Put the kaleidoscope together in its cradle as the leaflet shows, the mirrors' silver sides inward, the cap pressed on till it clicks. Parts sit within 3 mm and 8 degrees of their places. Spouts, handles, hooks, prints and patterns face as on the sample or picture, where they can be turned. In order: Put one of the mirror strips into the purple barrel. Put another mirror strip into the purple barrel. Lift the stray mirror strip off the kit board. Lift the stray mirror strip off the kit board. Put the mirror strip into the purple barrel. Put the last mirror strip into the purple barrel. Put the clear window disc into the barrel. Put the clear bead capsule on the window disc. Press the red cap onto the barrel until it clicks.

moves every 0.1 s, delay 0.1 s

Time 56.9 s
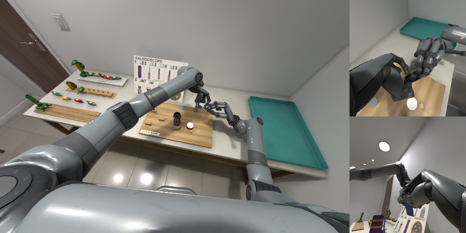C555 R548624351403513521498411545000t517541623i524554624m506553624r487541558e574618252 L541631361507585447422471444011t517474608i525437610m506455565r487458558e454583311 E505554

Rr500501499 Lt500501500i500499500
Lt500502500
Lt500503500i500498500
Lt500504500i500495500m500500502r500501501
Lt500508500i501490500m500501505r500501505
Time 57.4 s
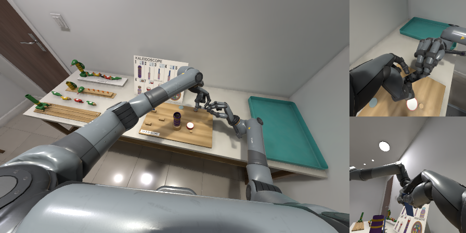C555 R548624351403513521498411545000t517541623i524554624m506553624r487542557e574618252 L541631361507585447422471444014t517476608i526435609m506455565r487458558e454583311 E505554

Li501490500m500500506r500502506
Lt500504500m500500506r500501506
Li500498499m500500504r500501504
Lm500500503r500500503
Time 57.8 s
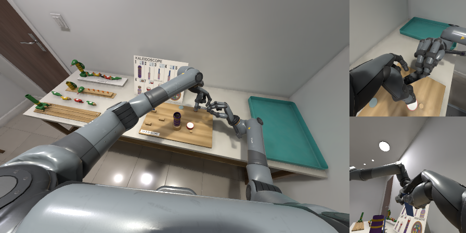C555 R548624351403513521498411545000t517541623i524554624m506553624r487542557e574618252 L541631361507585447422471444026t517483608i527425609m506456572r487460564e454583311 E505554

hold
Lm500500501
hold
L500499500
L500496502
L499491506
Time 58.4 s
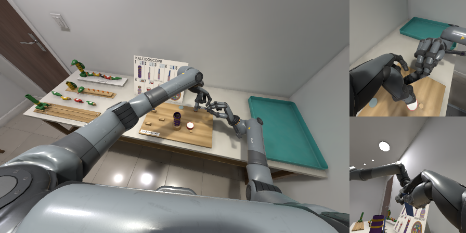C555 R548624351403513521498411545000t517541623i524554624m506553624r487542557e574618252 L541631361507585447422471444026t517483608i527425609m506456575r487460567e454583311 E505554

L496482511500499499500
L490476514500498499500e494487507
R498499500499502500500 L475477516501496496500e476495504
R496497500498503500500 L461482514501493493500e459507498
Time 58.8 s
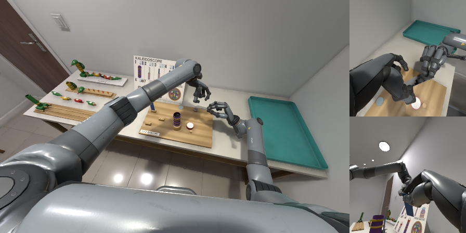C555 R548624351403513521498411545000t517541623i524554624m506553624r487542557e573618252 L538623366510585448423473442026t517483608i527425609m506456575r487460567e453579313 E505554

R492496499496505500500e500504483 L450486512501490491500
R489494498494508501500e502504475 L445488511502489490500
R488492498492511502500e497506468 L443491511502488490500
R487491498490514502500e497505464 L445495510501489490500
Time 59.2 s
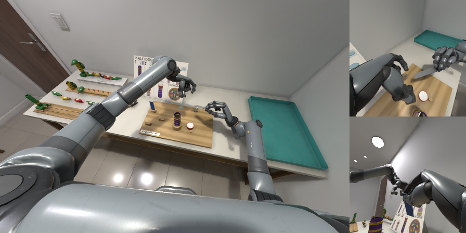C555 R545622351406514530504415552000t517541623i524554624m506553624r487542557e574620245 L517617372529583453430485430026t517483608i527425609m506456575r487460567e433584309 E505554

R485490498489515502500e500502463 L446499511501489489500
R484490498489515502500e498501466 L444502512501489489500
R484491498489515502500 L444506511501489490500
R484491499489515502500 L446509510502489490500
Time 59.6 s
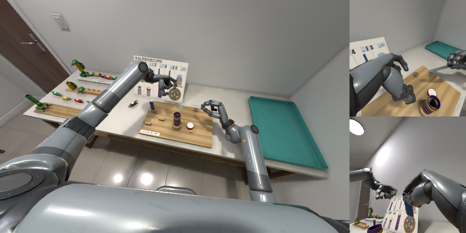C555 R538618351414517547519424563000t517541623i524554624m506553624r487542557e572621229 L493617378550578461442497419026t517483608i527425609m506456575r487460567e415589299 E505554

R484491500489515502500 L446513510502489490500
R484490500489515502500 L448515510501489490500
R485489500491514502500e564475508 L453517510501490491500
R488491500492512502500e568468525 L459517509501491493500
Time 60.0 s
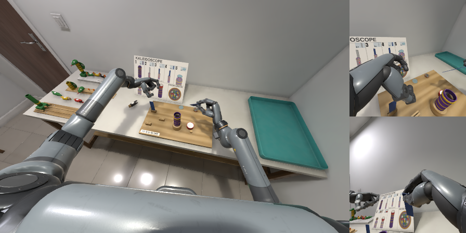C555 R531613352425523562536436568000t517541623i524554624m506553624r487542557e580618221 L471622383567569473457507410026t517483608i527425609m506456575r487460567e406594289 E505554

R490495501491513502500e548472530 L462518508501491493500
R488495501490514502500e523485527 L460519508501492492500
R484493500489515501500 L464520506501492493500
R482492499489515501500 L476521503501493494500
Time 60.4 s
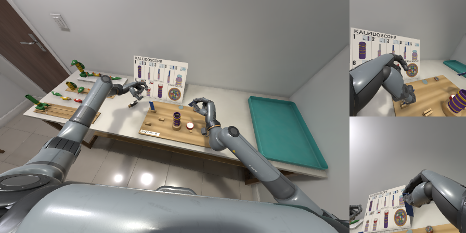C555 R525611352438530572552447567000t517541623i524554624m506553624r487542557e600608231 L453630388578561484471512405026t517483608i527425609m506456575r487460567e404597284 E505554

R483492499489514502500 L490518501501496496500
R484493500489514502500 L502513500
R484494501489515502500 L506507500
R483493501489515502500 L504504499
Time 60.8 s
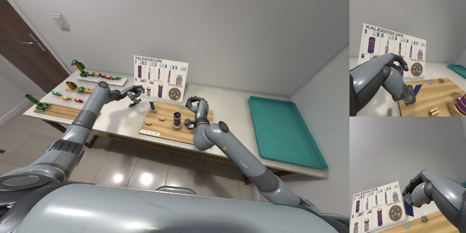C555 R518608352453541578568460562000t517541623i524554624m506553624r487542557e593613239 L450637388581557488476515404026t517483608i527425609m506456575r487460567e407599283 E505554

R482493500489515502500 L501501499
R482494500489515502500
R482494500489514502500e456506522
R483494501489515502500e458501525
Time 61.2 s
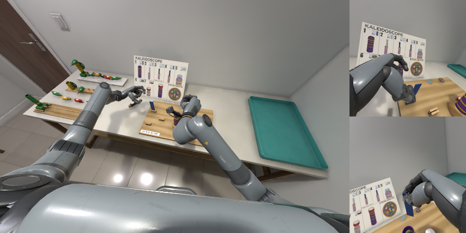C555 R511605352470553579582473550000t517541623i524554624m506553624r487542557e574619247 L451637388581558488476514404026t517483608i527425609m506456575r487460567e407600283 E505554

R484495501489515502500e457498523
R485495501489513502500e458496520
R486498500491511502500e466495517
R489503500493509501500e477494514
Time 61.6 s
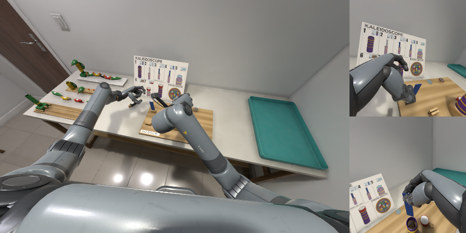C555 R505604352484565574592483535000t517541623i524554624m506553624r487542557e555619257 L451637388581558488476514404026t517483608i527425609m506456575r487460567e407600283 E505554

R494507500496506501500e489495511
R498510500498503500500e501497507
R500509500499501500500e505498504
R501504500e504499502
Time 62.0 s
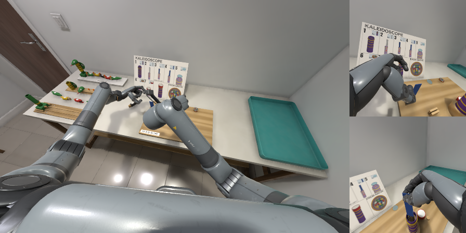C555 R502607352489569571595485529000t517541623i524554624m506553624r487542557e550617262 L451637388581558488476514404026t517483608i527425609m506456575r487460567e407600283 E505554

hold
hold
hold
Lt500501502i500497504m500500503
Lt500507510i501488513m500498519
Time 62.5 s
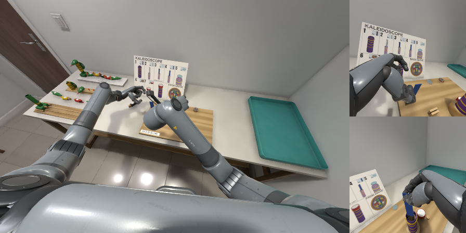C555 R503608352489569571595486529000t517541623i524554624m506553624r487542557e551617263 L451637388581558488476514404026t517483608i527425609m506456575r487460567e407600283 E505554

Lt500519514i502477515m500478540
Lt500526510i502476509m500452544
Li501486502m500442528
Lm500466509
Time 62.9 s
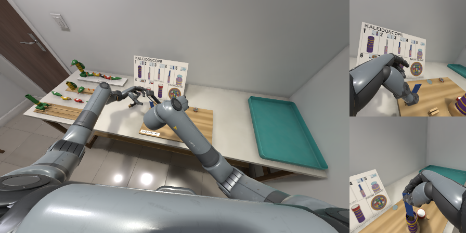C555 R503608352489569571595486529000t517541623i524554624m506553624r487542557e551617263 L451637388581558488476514404077t517505623i529398624m506424622r487460567e407600283 E505554

Li500497499m500480500
Lt500503500
hold
Lt500497501i500502501m500500499
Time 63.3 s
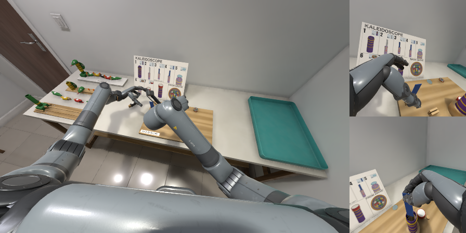C555 R503608352489569571595486529000t517541623i524554624m506553624r487542557e551617263 L451637388581558488476514404096t517512622i529395623m506394625r487460567e407600283 E505554

R500502499 Lt500486502i499511502m500507500
R501505499500500501500 Lt500482501i498516501m500512500
R501507499 Lm500512500
R499508499 Lt500489500i499510500m500512500
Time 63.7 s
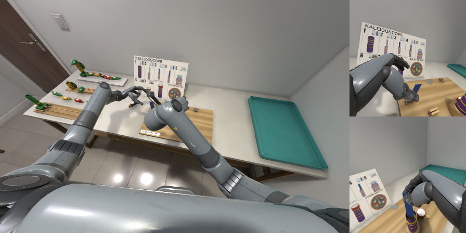C555 R503609352488569571595486529000t517541623i524554624m506553624r487542557e551617262 L451637388581558488476514404075t517497624i528408625m506403625r487460567e407600283 E505554

R498508499 Lt500488500i499511500m500512500
R498507499 Lt500485500i499512500m500512500
R498505500 Lt500487500i499511500m500512500
R499502500 Lt500490500i499512500m500512500
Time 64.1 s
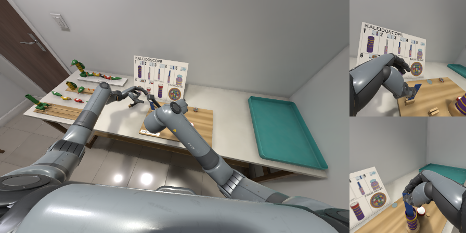C555 R502613352488569571595486529000t517541623i524554624m506553624r487542557e551618261 L451637388581558488476514404046t517483624i526422625m506418625r487460567e407600283 E505554

Lt500493500i499505500m500512500
Lt500499500i499506500m500505500
Lt500498500m500505500
Lt500498499i500504499m500502499
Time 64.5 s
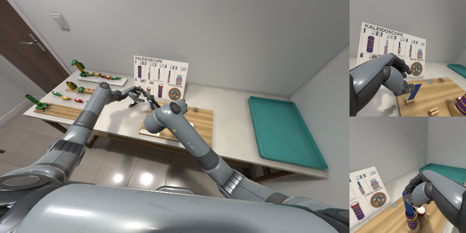C555 R502613352488569571595486529000t517541623i524554624m506553624r487542557e551618261 L451637388581558488476514404029t517475624i526431625m506430625r487460567e407600283 E505554

Lt500501500i500501500m500501500
R501502500500501500500 Lt500498500i500502500m500501500
R501505500 Lt500492498i500505499m500504499r500500498
R500506500 Lt500499500i500500499m500501500r500500501
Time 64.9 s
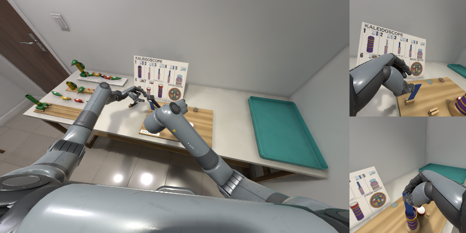C555 R502613352489569571595486528000t517541623i524554624m506553624r487542557e551618260 L451637388581558488476514404024t517474623i525434625m506432624r487460567e407600283 E505554

R500505500 Li500498500r500500501
R500504500 Lm500499501r500500501
hold
hold
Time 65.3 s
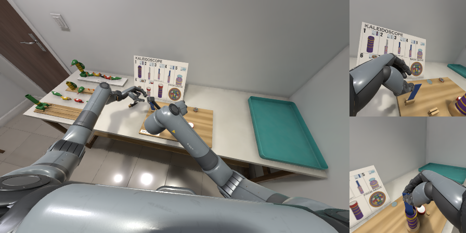C555 R502616352489569571595486528000t517541623i524554624m506553624r487542557e551618260 L451637388581558488476514404024t517473623i525433624m506433625r487460567e407600283 E505554

R500504499
R500510499
R500517500
R500523500
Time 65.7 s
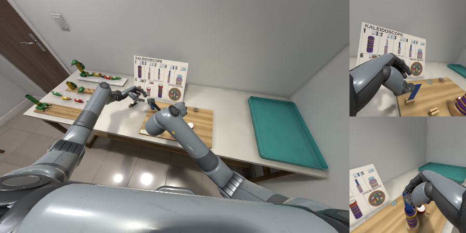C555 R502619352489569571595486528000t517541623i524554624m506553624r487542557e551618259 L451637388581558488476514404024t517474623i525433624m506433625r487460567e407600283 E505554

R500527500
R500526499499501500500t502513495i499493497m500493496r500501499e503502497
R501520499t501504499i500498499m500498499r500501500
R501512500500500500500t500499500i500501500m500501500r500499500
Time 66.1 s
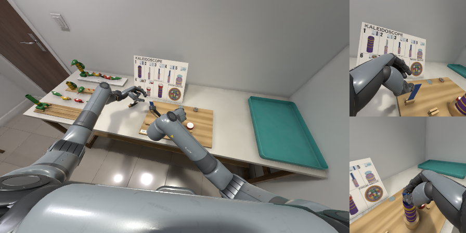C555 R502630352490570571595486527000t517540623i524555624m506553624r486543557e552619257 L451637388581558488476514404024t517474623i525433624m506433625r487460567e407600283 E505554

R500506500t500499500i500501500r500499501
Rt500499500i500502500m500502500
Rt500498500i500502500m500502500
R500499500t500494500i501505500m500507500r500500501
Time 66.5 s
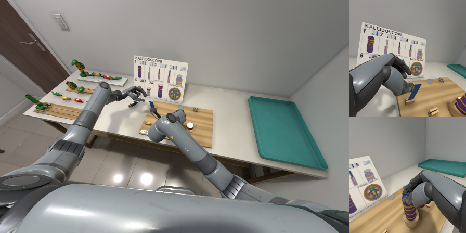C555 R502632352489569571595486527001t517538624i524557624m506555625r487542558e553620256 L451637388581558488476514404024t517474623i525433624m506433625r487460567e407600283 E505554

R500496500t500493500i501506500m500507500r500499505
R500491500m500506500r500499505
R500485500r500499506
R500482500r500499504
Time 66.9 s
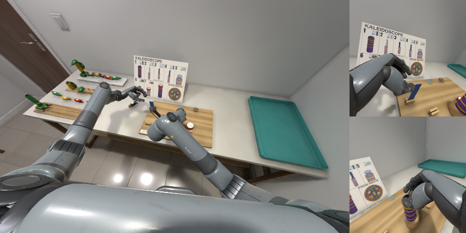C555 R502629352489570571595486527015t517532624i525563624m506562624r487541562e553619256 L451637388581558488476514404024t517474623i525433624m506433625r487460567e407600283 E505554

R500484500r500500503
R500490500r500500502
R500495500
hold
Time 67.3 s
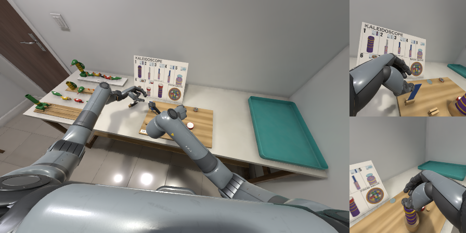C555 R502623352489569571595487527016t517531624i525563624m506563625r487540566e552619258 L451637388581558488476514404024t517474623i525433624m506433625r487460567e407600283 E505554

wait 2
R500500500
R503498503503501500500
R509495508507502501500
R515491513512503502500
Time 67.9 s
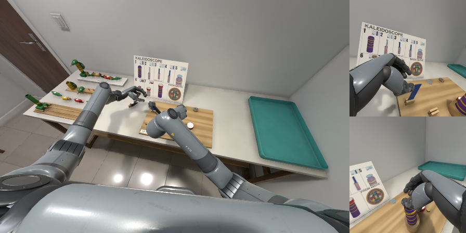C555 R502623353490568572595486526016t517531624i525563624m506563625r487540567e552619258 L451637388581558488476514404024t517474623i525433624m506433625r487460567e407600283 E505554

R522486517518504502500e512501496
R526482519522504502500e514501494
R529477520526502503500e517501494
R531471520530500503500e520501493
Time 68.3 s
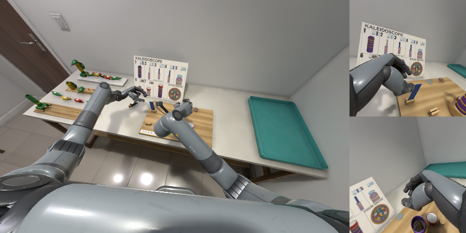C555 R511617360492548588597483518016t517531624i525563624m506563625r487540567e557619256 L451637388581558488476514404024t517474623i525433624m506433625r487460567e407600283 E505554

R531467517532497502500e522501492
R528464513534492500500e524500490
R523463507533487499500e526499489
R518465502531481497500e528497488
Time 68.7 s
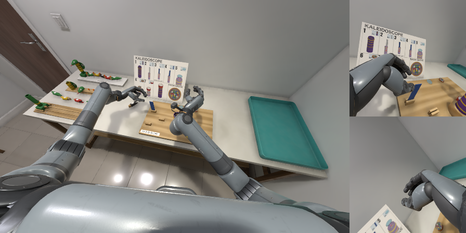C555 R524601368486501599597478514016t517531624i525563624m506563625r487540567e566620253 L451637388581558488476514404024t517474623i525433624m506433625r487460567e407600283 E505554

R512469497527476495500e529496487
R505478493520473492500e529494487
R500488490513470490500e530492487
R497499488505468488500e529491486
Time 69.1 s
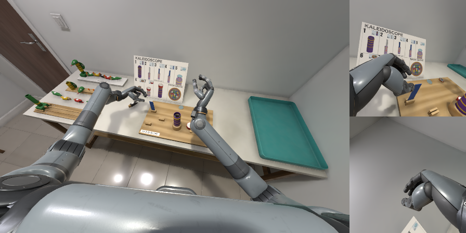C555 R528586367452467582585461535016t517531624i525563624m506563625r487540567e579618247 L451637388581558488476514404024t517474623i525433624m506433625r487460567e407600283 E505554

R497510488497469486500e529489486
R500521489489473485500e528487486
R505529491483478484500e527486487
R512534493478484484500e525485487
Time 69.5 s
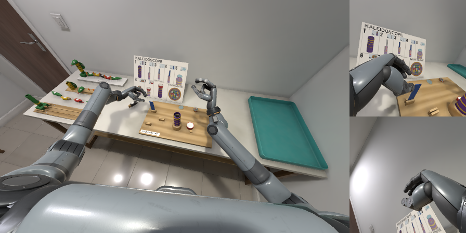C555 R525591360416484551552449569016t517531624i525563624m506563625r487540567e591613241 L451637388581558488476514404024t517474623i525433624m506433625r487460567e407600283 E505554

R520538494475490484500e523484487
R526537495474496485500e521484488
R531534497475502486500e519485490
R535530497477506487500e517486491
